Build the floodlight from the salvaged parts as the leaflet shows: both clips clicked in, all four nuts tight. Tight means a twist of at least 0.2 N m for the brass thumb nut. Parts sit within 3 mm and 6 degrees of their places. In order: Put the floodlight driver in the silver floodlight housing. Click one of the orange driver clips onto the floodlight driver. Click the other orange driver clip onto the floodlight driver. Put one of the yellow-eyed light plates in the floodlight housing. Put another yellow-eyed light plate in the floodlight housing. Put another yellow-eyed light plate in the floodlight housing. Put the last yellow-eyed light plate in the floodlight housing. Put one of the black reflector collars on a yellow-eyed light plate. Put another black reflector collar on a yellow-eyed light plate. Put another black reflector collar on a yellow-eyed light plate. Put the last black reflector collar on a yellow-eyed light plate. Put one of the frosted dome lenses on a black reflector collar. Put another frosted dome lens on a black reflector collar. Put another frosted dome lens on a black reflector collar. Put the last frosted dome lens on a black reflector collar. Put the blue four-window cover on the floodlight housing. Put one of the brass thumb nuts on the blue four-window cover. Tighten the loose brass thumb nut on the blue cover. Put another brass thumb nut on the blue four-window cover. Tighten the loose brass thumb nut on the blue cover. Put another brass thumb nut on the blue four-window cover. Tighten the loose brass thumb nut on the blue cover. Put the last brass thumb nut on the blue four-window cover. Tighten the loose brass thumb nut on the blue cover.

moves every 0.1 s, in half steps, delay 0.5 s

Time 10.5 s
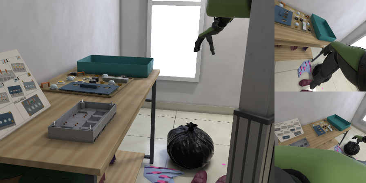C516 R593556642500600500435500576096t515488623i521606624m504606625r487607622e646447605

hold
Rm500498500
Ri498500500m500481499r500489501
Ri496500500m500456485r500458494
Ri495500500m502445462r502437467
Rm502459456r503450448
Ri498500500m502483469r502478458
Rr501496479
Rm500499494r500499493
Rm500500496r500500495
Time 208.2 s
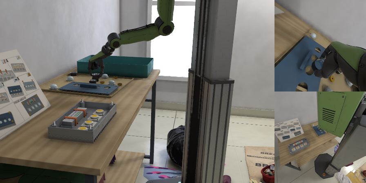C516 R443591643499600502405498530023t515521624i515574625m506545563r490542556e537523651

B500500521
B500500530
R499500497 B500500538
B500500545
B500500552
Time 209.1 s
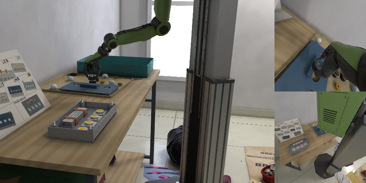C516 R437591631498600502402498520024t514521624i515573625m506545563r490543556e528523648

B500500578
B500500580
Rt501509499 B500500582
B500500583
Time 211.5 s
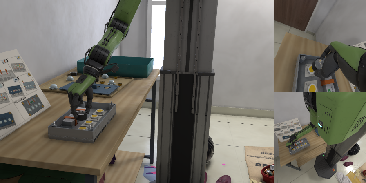C516 R452591492498600500437498422023t514521625i515574625m506545563r490543556e479523582

R503516499501500498500
R503532499
R501538498501500498500
R501536498501498498500
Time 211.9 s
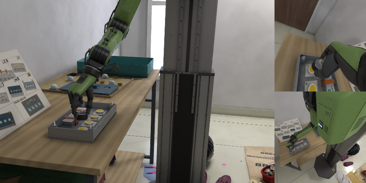C516 R452591492498600499437498422023t515521624i515574625m506545563r490543556e479523582

R500530500
R499522502t499508499
R500516500
R501512498
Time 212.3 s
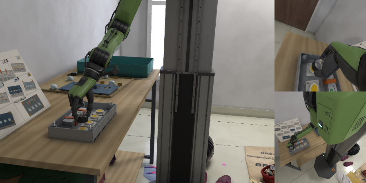C516 R452596492499600500437499422023t516521624i515574625m506545563r490543556e481524580

R500510500500498500500
R500506500
hold
hold
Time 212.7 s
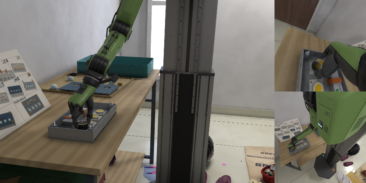C516 R452602492500600500438500422024t515521624i515574625m506545563r490543556e482525578

Rt501504499i501496499
Rt500499500i500499500
Rt500498500i500502500
Rt500497500i500503500
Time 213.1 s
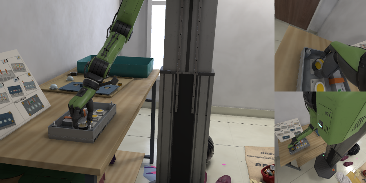C516 R452603492500600500439500421024t514520624i515573625m506545563r490543556e483526577

Ri500503500
Rt500498500m500500501
R500490500m500499505r500498504
R500474500499500502500m500498507r500497506
R495460509499502502500t501500500m500498508r500497507
R486454524499506502500m500500506r500499506
R472456542499510502500
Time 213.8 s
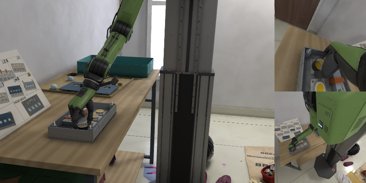C516 R452603492500600500439500421029t514517624i515577625m506545563r490543556e483526577

R462468561500514500500m500501502
R455480573500518500500r500500501
R454492580503518499500m500500501
R455498580503518499500
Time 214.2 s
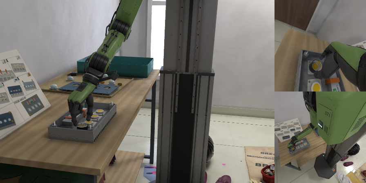C516 R450596494498600500437499422028t515517624i515577625m506543572r490540564e479523582

R455500580504518497500
R456500579504518497500
R457502581504518497500
R459502582505518498500
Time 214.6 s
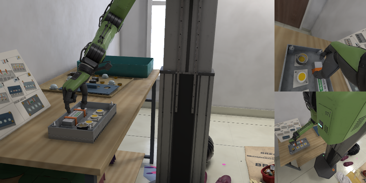C516 R441591509498600500428499430029t515517624i515577625m506544574r490540566e469513594

R460504581505520498500
R464508581504520497500
R468514583504520497500
R471518585505522496500
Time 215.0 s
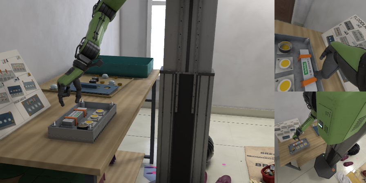C516 R432591527500600502419502441029t515517624i515577625m506544574r490540566e460502602

R476518585502522497500
R478518586502522497500
R478516586502522497500
R478514586502522497500
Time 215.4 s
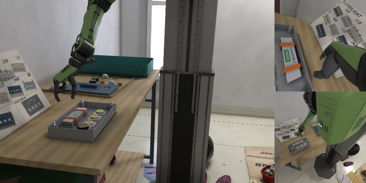C516 R423593544503600506412505453029t515517624i515577625m506544574r490540566e455492606

R477512588501522498500
R470508584500522500500
R456502576501522503500
R446498568500520504500
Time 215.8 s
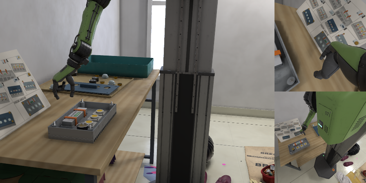C516 R418597563507600506405509469029t515517624i515577625m506544574r490540566e455488610

R444496560499520506500
R448496553499518506500
R452494546497516505500
R459492541497514505500
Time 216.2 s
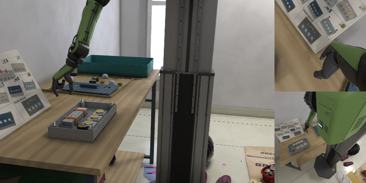C516 R411599581508600505402509485029t515517624i515577625m506544574r490540566e455485612

R464492535499512506500
R473494528500510504500
R478496522498508503500
R485496515499506502500
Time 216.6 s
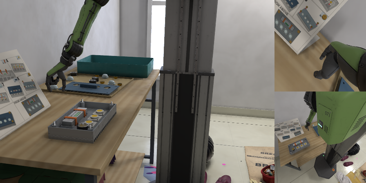C516 R399598593505600502400505498029t515517624i515577625m506544574r490540566e454485611

hold
hold
hold
R501500498500500500500
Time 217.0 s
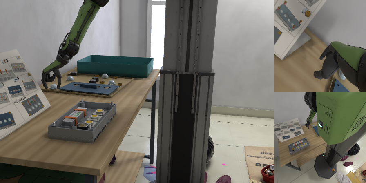C516 R393596599502600500400502506029t515517624i515577625m506544574r490540566e454486611

hold
R501500498
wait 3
B500500497
B500500488
B500500474
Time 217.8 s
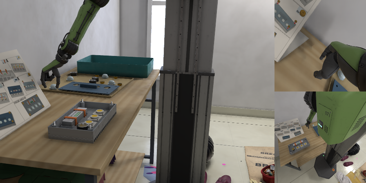C516 R392596600501600500400501507029t515517624i515577625m506544574r490540566e454486610

R501500503 B500500460
B500500448
R500500504 B500500439
R501500503 B500500431
R502500501 B500500427
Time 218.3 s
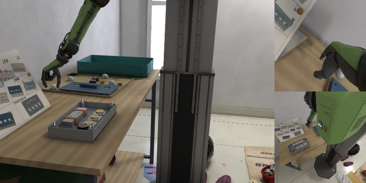C516 R393596605501600500401501510029t515517624i515577625m506544574r490540566e456486614

B500500425
B500500425
B500500428
B500500434
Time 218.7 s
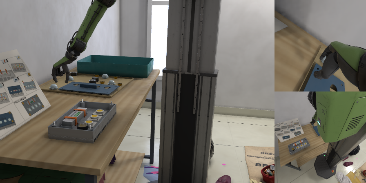C516 R402596635501600500404501528029t515517624i515577625m506544574r490540566e464486632

B500500443
B500500454
R499500497 B500500466
B500500478
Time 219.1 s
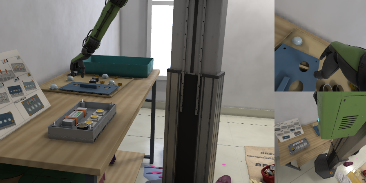C516 R419596668501600500412501548029t515517624i515577625m506544574r490540566e480486651

R499498497
R497498496
hold
hold
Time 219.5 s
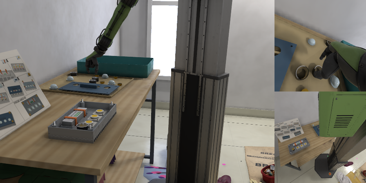C516 R434596687501600499420501560029t515517624i515577625m506544574r490540566e492487662

hold
hold
R501516503t500498500i500502500
R501532503502502501500
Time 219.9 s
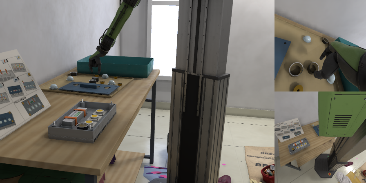C516 R435596689501600499421501562029t515517624i515577625m506544574r490540566e493486663

R500538500
R498534499500500500500
R499526497
R500518500
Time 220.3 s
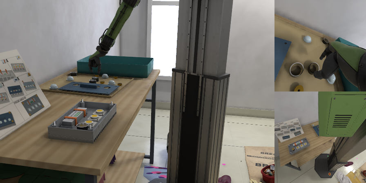C516 R435597689501600500421501562029t515516624i515578625m506544574r490540566e493488662

R500514500500500500500
R500510500
R500506500
hold
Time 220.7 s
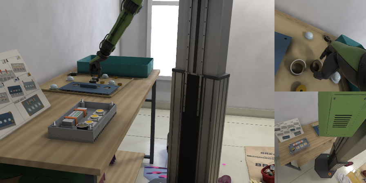C516 R436605689500600500421500562031t515515624i515579625m506544574r490540566e494497656

hold
hold
hold
hold
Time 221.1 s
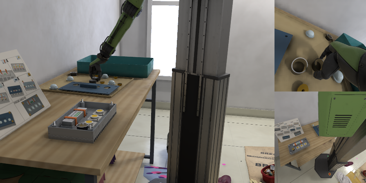C516 R436607689500600500421500562031t515515624i515579625m506544574r490540566e494501653

R499498502
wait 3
Rt500505500i500495500
hold
Rt500505500i500495500
Rt500504500i500495500
Rt500501500i500498500
Rt501505499i501494499m500500499r500500499
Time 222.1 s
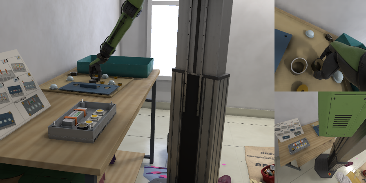C516 R435607689500600500421500562031t515515624i515579625m506544574r490540566e494501653

Rt500508498i501492498m500500497r500500497
hold
R500492500t501509499i501492499m500500497r500500497
R500478500t501509499m500500497r500500497
R497462496500498500500m500500497
R493452492501496498500i501491499m500500497r500500497
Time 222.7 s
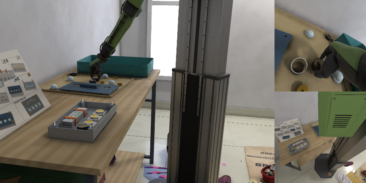C516 R435607689500600500421500562024t515519624i515573625m506544573r490540565e494501653

R486452472499490497500
R475458445500480496500m500500497r500501497
R473470425500474496500
R475482417500474496500m500500497r500501498
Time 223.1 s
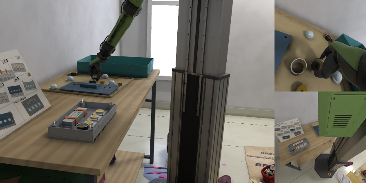C516 R435604689500600500421500562023t515520624i515574625m506544569r490540561e494495658

R481492414500476496500
R487496413499476497500
R489498412499476497500m500501499r500501499
R489498412498476499500
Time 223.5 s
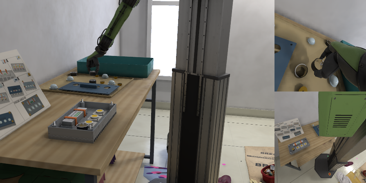C516 R431594681502600501415502553023t515520624i515573626m507544566r490541558e489483663

R492500411498478499500
R497500411498478499500
R499500410498478499500
R502500410497478501500
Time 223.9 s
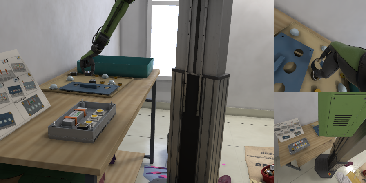C516 R428593662505600502407504537023t515520624i515573626m507544564r490541557e487482663

R504500411497480501500
R506500412499480502500
R505498409499480502500
R506498410499480502500
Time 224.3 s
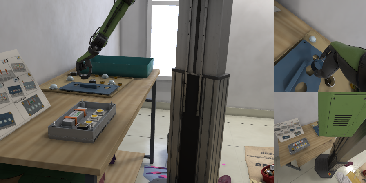C516 R426593643505600502402504520024t515520624i515573626m507545563r490542556e487486661

R508498411496480503500
R510496412496480503500
R509494409498480503500
R511494410498480503500
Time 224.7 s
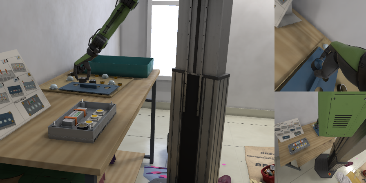C516 R427593624504600502400504505024t515520624i515573626m507545563r490542556e490494657

R511492410498480503500
R513490411498480503500
R513490411498480503500
R513490411498480503500
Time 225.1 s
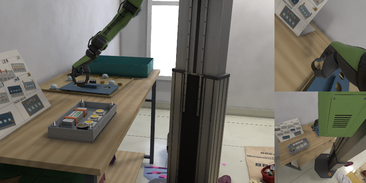C516 R429592604502600500401502490024t515520624i515573626m507545563r490542556e495503651

R515490410498482503500
R515488410499482502500
R517488411499482502500
R517488411499480502500
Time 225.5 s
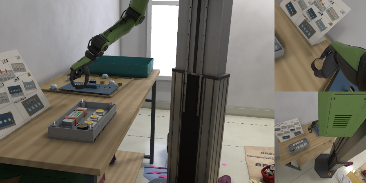C516 R431590585499600500403499475024t515520624i515573626m507545563r490542556e499513642

R519490412499480502500
R522492411499480502500
R528498413500480500500
R531506414501480498500
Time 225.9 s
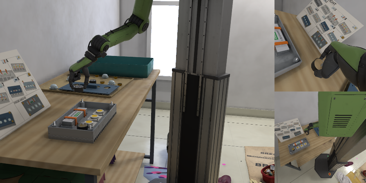C516 R434588566497600499408496462024t515520624i515573626m507545563r490542556e504522630

R531512414499480497500
R533512415499480497500
R534510418499478497500
R534508423501480498500
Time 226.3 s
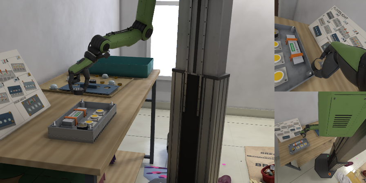C516 R438586547495600498414495449024t515520624i515573626m507545563r490542556e509529615

R531510428501482498500
R528512438501484498500
R526512448501486498500
R523514458501488498500
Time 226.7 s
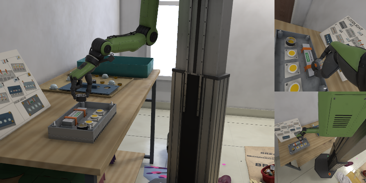C516 R445588529497600498423497436024t515520624i515573626m507545563r490542556e513532599

R518514467501490498500
R515512474501492498500
R510508483
R505504491
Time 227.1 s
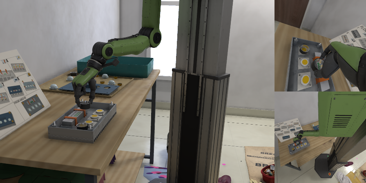C516 R451591515499600499432498426024t515520624i515573626m507545563r490542556e516533587

R502500497500498500500
hold
R500500500500500500500
R499510502
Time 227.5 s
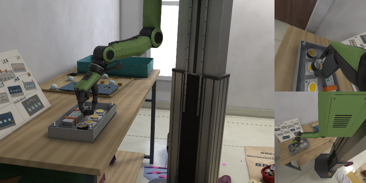C516 R455593508500600500438500422024t515520624i515573626m507545563r490542556e516532582

R496528503
R496536503
R499532502500500500500
R500524500
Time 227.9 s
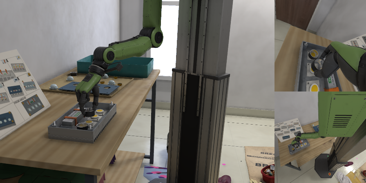C516 R455594507500600500438500421024t515520624i515573626m507545563r490542556e516532582

R500516500
R500512500t502508499i500491498r500501500
R500510500
R500506500500500500500
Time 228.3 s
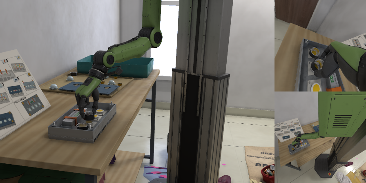C516 R455599508500600500438500422024t515520624i515573626m507545563r490542556e515532581

hold
hold
Rt500504500i501496500
Rt500499500i500499500
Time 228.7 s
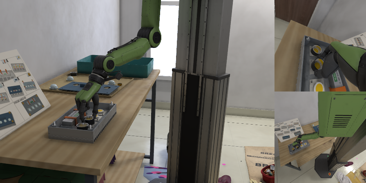C516 R455603508500600500438500422024t516520624i515573625m507545563r490543556e514532580

Rt500499500i500501500
Rt500497500i500503500
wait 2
Ri500501500m500499504r500498504
Rt499500500m500498507r500499505
R500490500m500498507r500499505
R500474500m500500506r500499505
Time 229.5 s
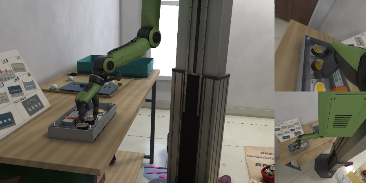C516 R455603508500600500438500422028t516517624i514575625m507545563r490543556e514532580

R495462509500502500500m500501504r500499505
R488458525498508499500m500501503r500499504
R481462547497514501500
R475468566497520501500
